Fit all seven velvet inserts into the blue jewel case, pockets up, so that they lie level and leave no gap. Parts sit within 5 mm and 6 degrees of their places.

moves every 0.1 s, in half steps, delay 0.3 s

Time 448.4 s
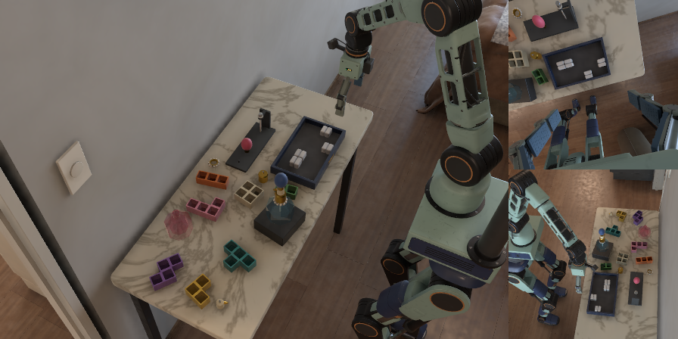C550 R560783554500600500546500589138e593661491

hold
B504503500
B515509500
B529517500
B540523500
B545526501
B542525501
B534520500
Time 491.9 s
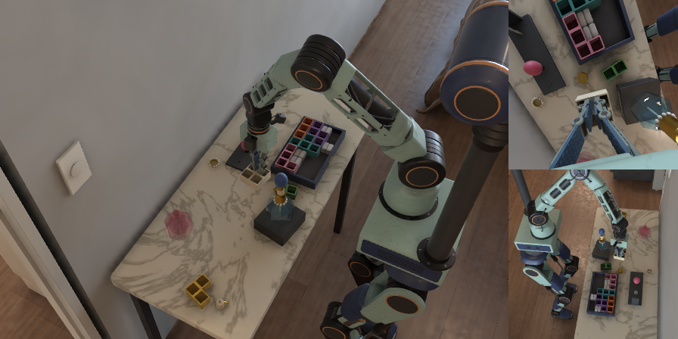C550 R494817517499600500581501442006e526678472

R600512547500488500500e535494551
R594522545501490498500e533502559
R577538534501492498500
R551548522500494500500
R524540511
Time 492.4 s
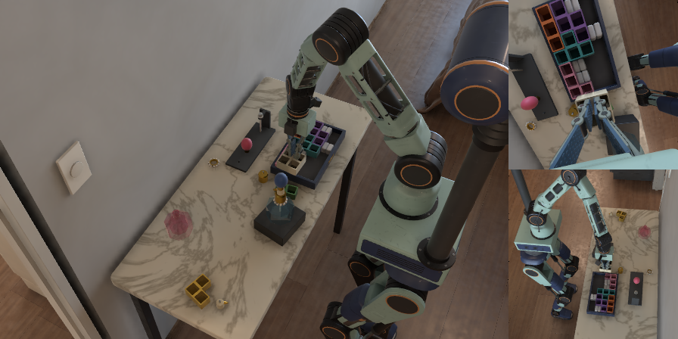C550 R522817530498600500587501451006e538673486

R506524502
R500510500
hold
hold
hold
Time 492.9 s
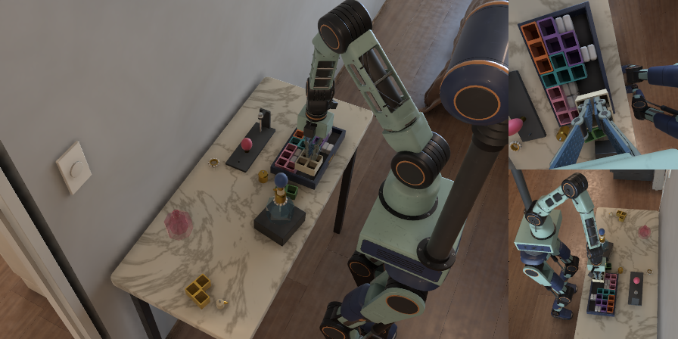C550 R534827536499600500589501455006e541677499

R500504500
R502508501498500499500
R502514501
R499516502
R499518502
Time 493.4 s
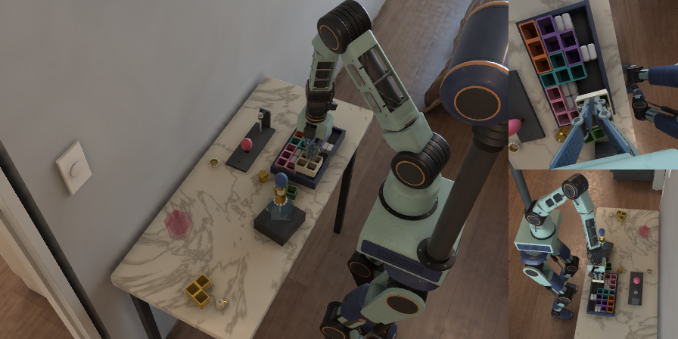C550 R534828536499600500589501455006e541678499

R498520499
R498522496
R498520496
R498516499
R498510499
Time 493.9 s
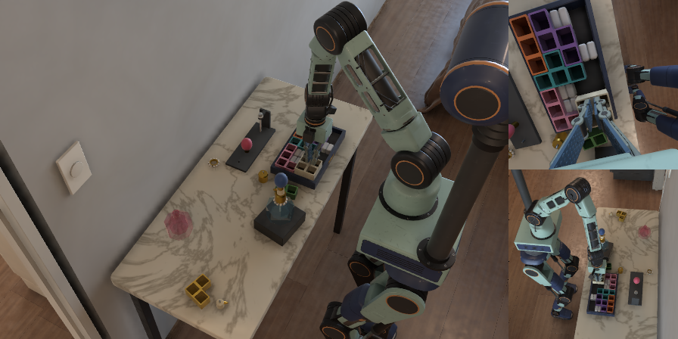C550 R534833536500600499589500454006e539681503

R500506500
R501502498500500500500
hold
hold
R500500500500500500515
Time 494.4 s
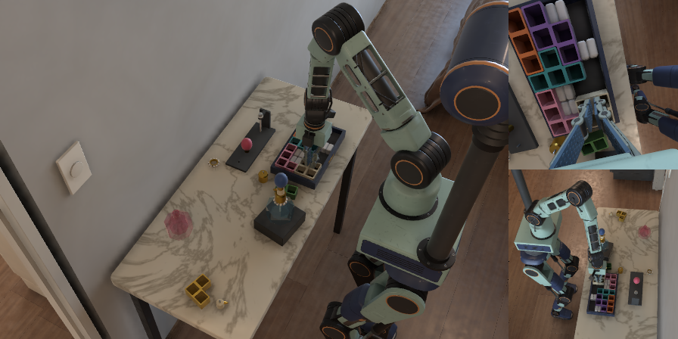C550 R533836536500600499589500454006e539684505

hold
hold
hold
hold
hold
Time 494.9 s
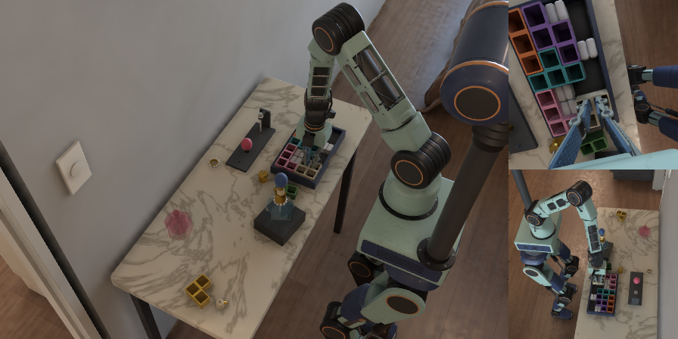C550 R533836536500600500589500454018e539684505

R500468500
R492438497500498500500
R458428486500490500500
R423440473500482500500
R399458455498476499500
R395478437500474497500
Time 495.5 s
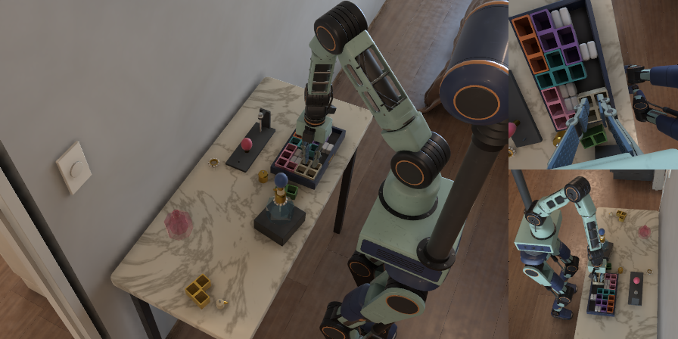C550 R533829536499600500589501455021e540679500

R396490425501470498500
R396494418500468500500
R403494413499466502500
R407496411499464502500
R412498410499464502500
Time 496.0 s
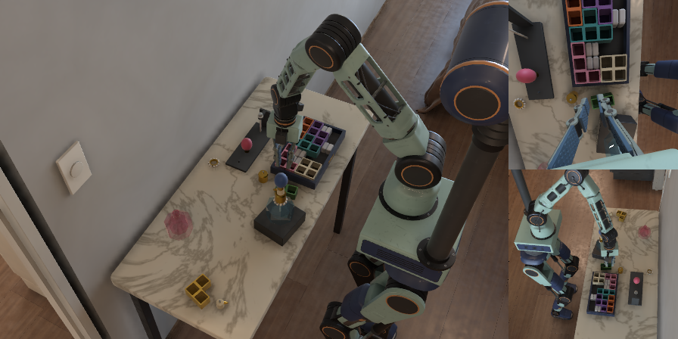C550 R508819522500600500597500476021e532675480

R413500403499464502500
R418500402500464500500
R419500398499462502500
R423502396499462502500
R429504398499464502500
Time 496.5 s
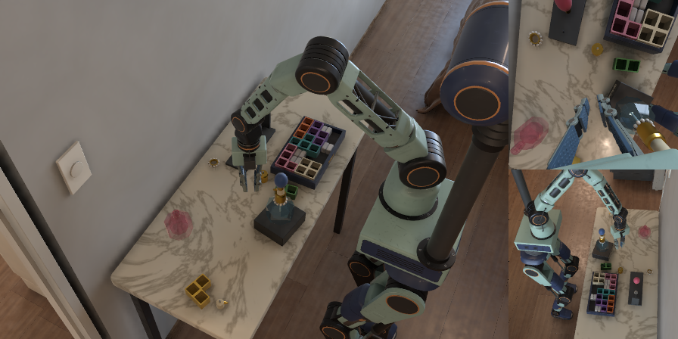C550 R483818497500600500600500509021e526678465

R430506393499464502500
R434506391499466502500
R438508385500468500500
R446512385500470500500e483536443
R454520381499470502500e483540443
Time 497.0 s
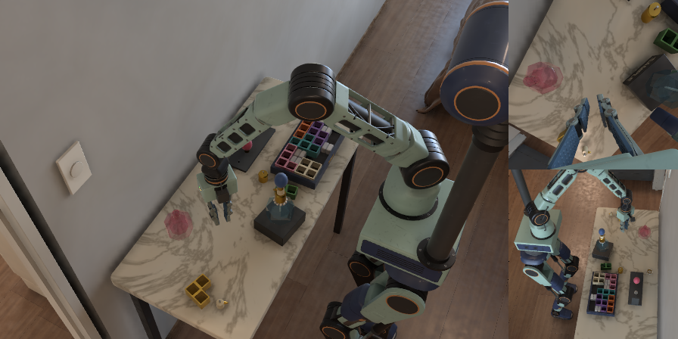C550 R463819468500600499590500543021e520684452

R464528387499474502500
R481544409499478502500
R494554438499484502500
R500542470499492502500
R500524493
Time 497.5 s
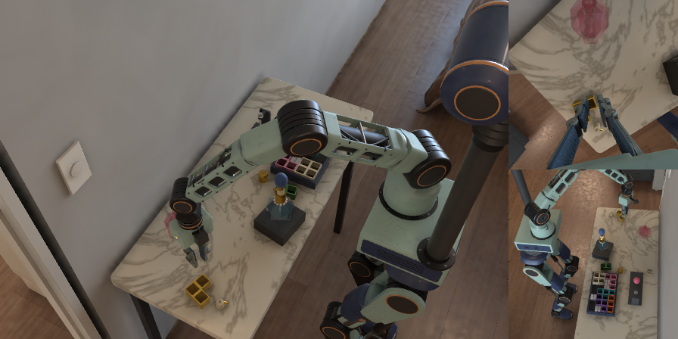C550 R450823436501600500575499566021e515695436

hold
R500502503499500502500
R500500500
hold
R500502500
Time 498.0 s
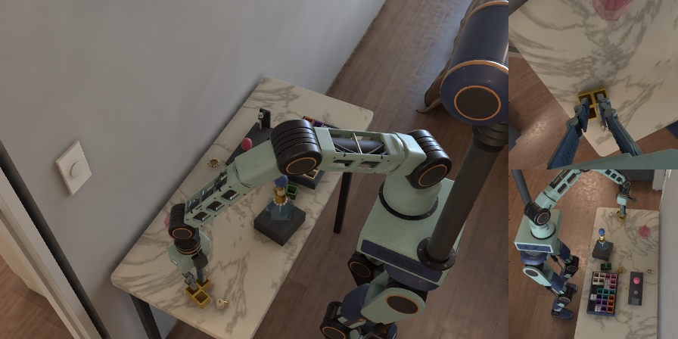C550 R449832427501600500569500572021e512702432

R502508501
R502516501
R500530500
R499538502
R499526502
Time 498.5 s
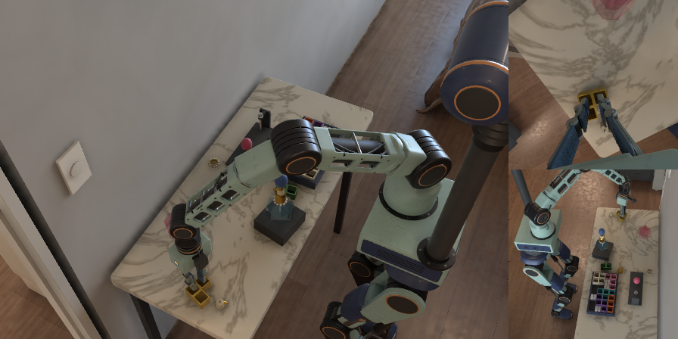C550 R449833428500600499569500572021e512702433

R500508500
hold
R501500498502500501479
hold
hold
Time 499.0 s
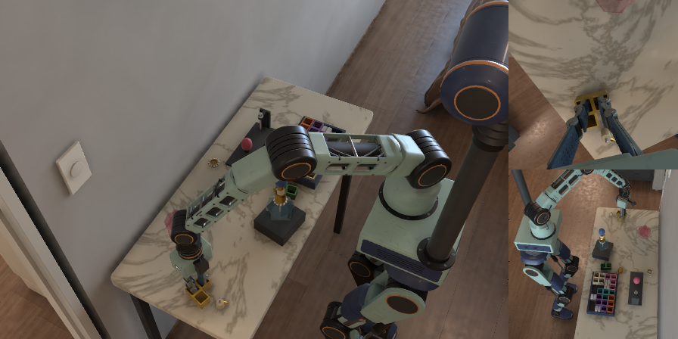C550 R449839428500600499569500572021e510706433

hold
hold
hold
hold
hold
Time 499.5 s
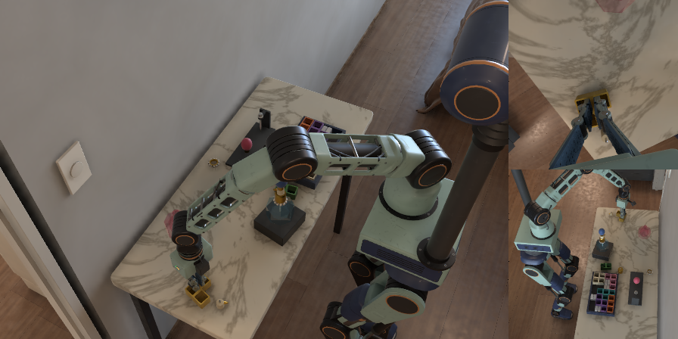C550 R449840428500600500569500572006e510706432

R500476500
R499450504
R500428530500490500500
R502424561498478499500
R505436591498472499500
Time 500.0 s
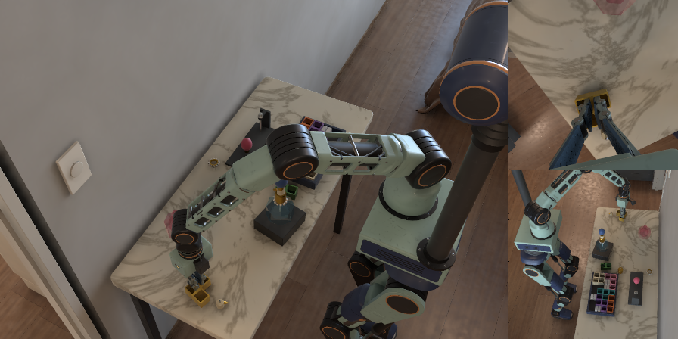C550 R449836428500600500569500572006e511705432

R513456607500468497500
R521472613501464498500
R526478616500462500500
R533484614500462500500
R538488610500460500500
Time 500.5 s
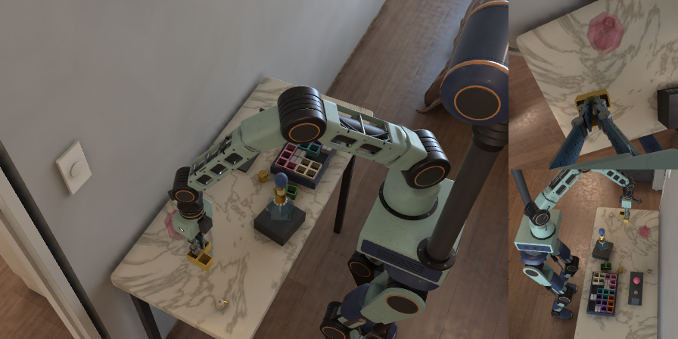C550 R451820449500600499551500586006e515691445

R545490608500458500500
R550492607501456498500
R554494602501456498500
R559496601501454498500
R567496597500454500500
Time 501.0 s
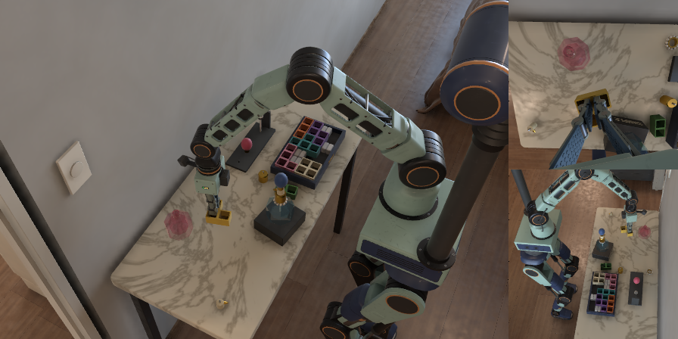C550 R461816480499600499515501599006e520684466

R573498594500454500500
R578498590501454498500
R580500584501456498500
R586502579500456500500
R590504574500456500500
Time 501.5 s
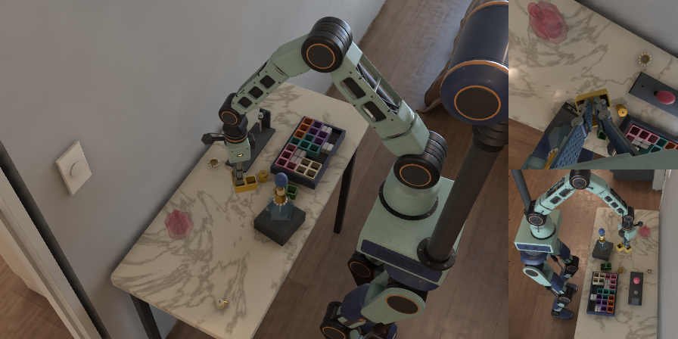C550 R478815507500600500472500596006e530679485

R595504570501456498500e554488545
R597504564501460498500e555490540
R600508559500462500500e557492540
R606510556500462500500
R608516550501466498500
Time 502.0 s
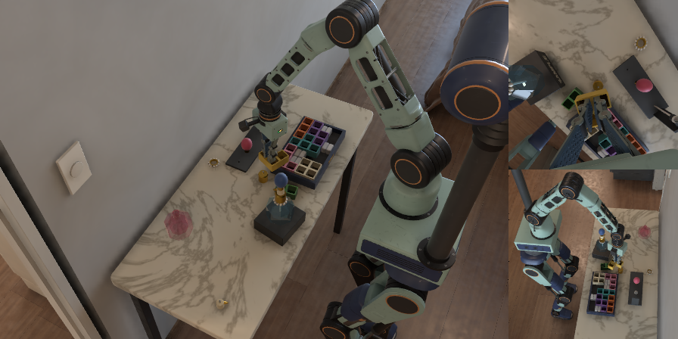C550 R502816528500600500435500576006e545675500

R603520542501470498500
R589530528501474498500
R567538517501480498500
R534532508501490498500
R513522502
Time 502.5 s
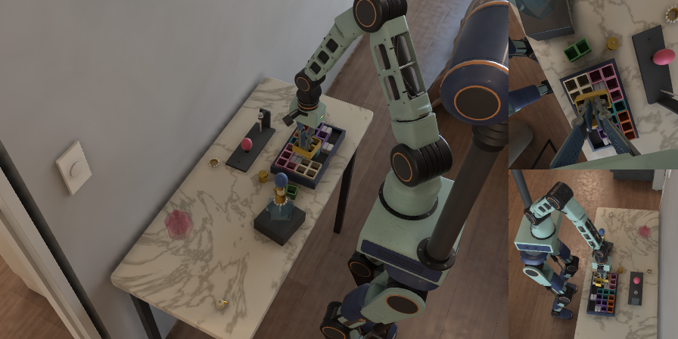C550 R531820542500600500414500552006e561674511

R502510501
hold
hold
hold
R500504500497498500500
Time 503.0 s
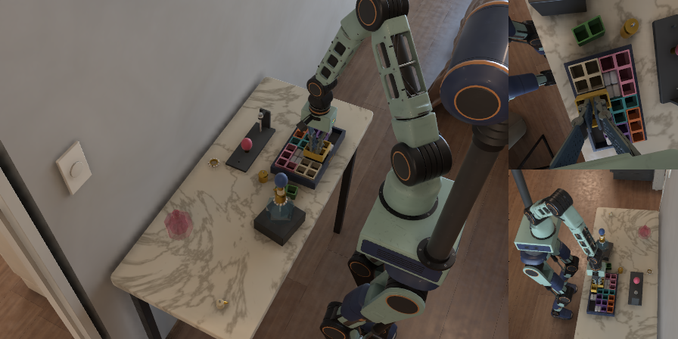C550 R537827543500600501411500546006e564677516

R502508501
R502508501499500502500
R500506500
R500510500
R500516500
R500518500
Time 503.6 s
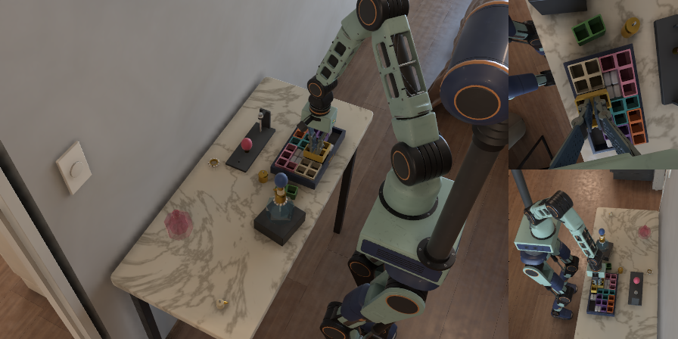C550 R537828544500600500411500545006e564678518

R500520500
R500520500
R502520501
R500516503
R499512502
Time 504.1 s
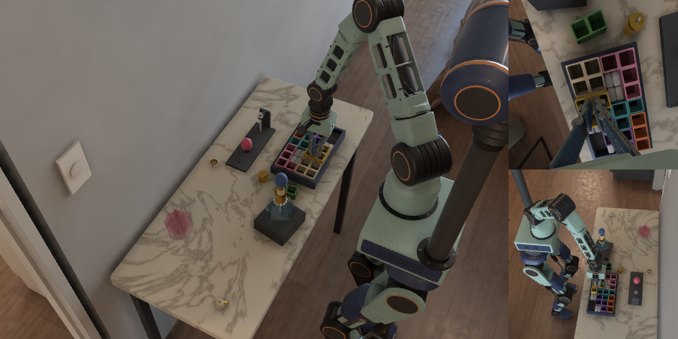C550 R538833544500600500411500545006e563681520

hold
hold
R500500500500500500515
hold
hold
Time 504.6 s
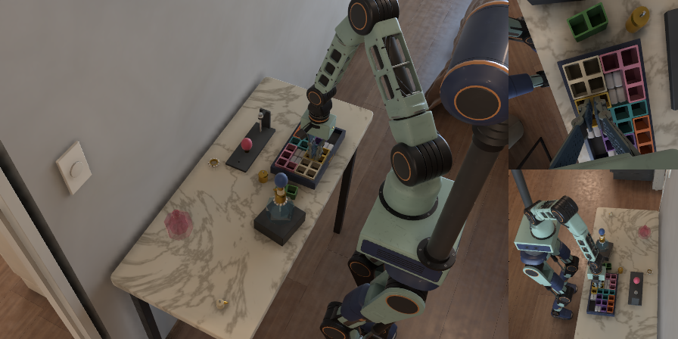C550 R537836544500600500411500545006e561684522

hold
hold
hold
R500470500
R496438495
R477428471500496500500
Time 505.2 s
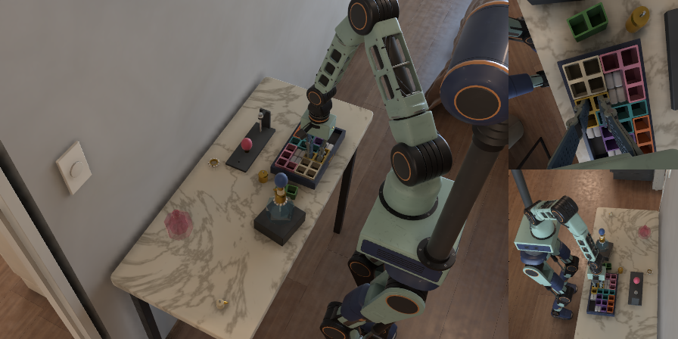C550 R537836544500600500411500545021e561684522

R454442444498492499500
R436468425498490499500
R430488413500488500500
R428508412500488500500
R432520417500490500500
